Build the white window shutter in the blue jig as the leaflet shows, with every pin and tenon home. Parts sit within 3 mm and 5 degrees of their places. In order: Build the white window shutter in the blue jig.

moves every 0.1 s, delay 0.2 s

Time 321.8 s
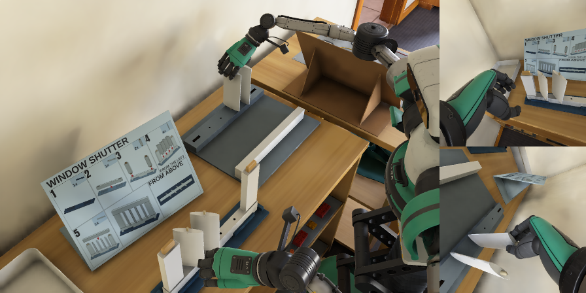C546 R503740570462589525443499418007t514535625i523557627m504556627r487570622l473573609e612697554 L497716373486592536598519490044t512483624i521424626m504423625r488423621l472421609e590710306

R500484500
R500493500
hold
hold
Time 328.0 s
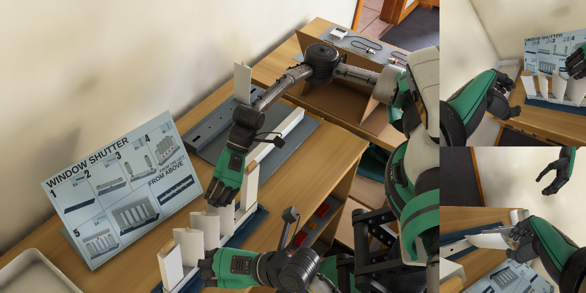C546 R495733428457590496499495400025t511527624i521567626m504567626r487570622l473573609e567694520 L496716373486592536598519490044t512483624i521424626m504423625r488423621l472421609e590711306

R504479529500504499500
R505489541500505499500
R506497550500506499500
R507502554500506499500
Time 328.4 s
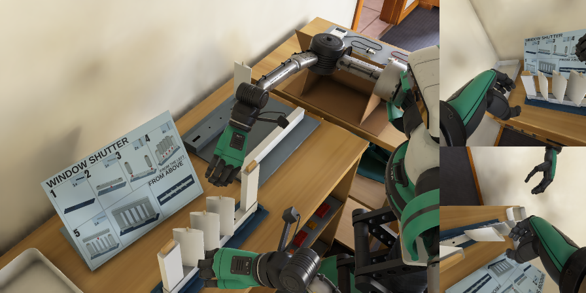C546 R496720437457590499494495400025t511527624i521567626m504567626r487570622l473573609e570688524 L497716373486592537598519490044t512483624i521424626m504423625r488423621l472421609e590710306

R507503556500506499500e531503532
R507504556500506499500
R507502555500506499500
R507503555500506499500
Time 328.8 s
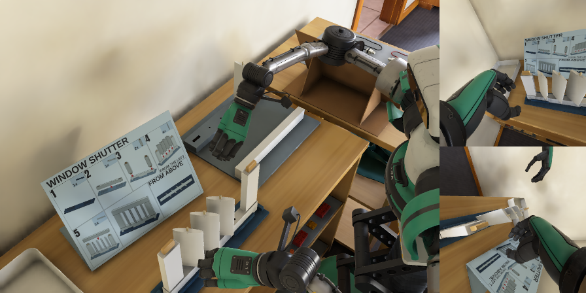C546 R499721457458591502486495401025t511527624i521567626m504567626r487570622l473573609e581690537 L497716373486592536598519490044t512483624i521424626m504423625r488423621l472421609e590710306

R507502555501506499500
R507503556501506499500e529501517
R507502556500506499500e529500515
R507503556500507499500
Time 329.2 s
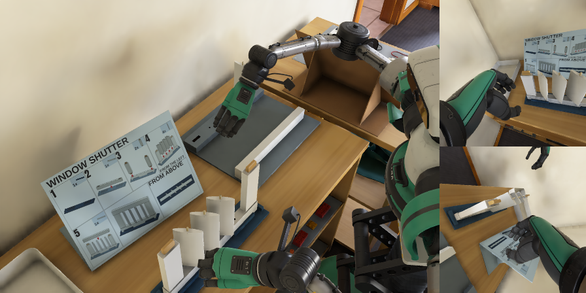C546 R501722483459591506476496403025t511527624i521567626m504567626r487570622l473573609e594692547 L497716373486592536598519490044t512483624i521424626m504423625r488423621l472421609e590710306

R507504555500507499500
R507503555500506499500
R507503555500506499500
R506503556501506499500
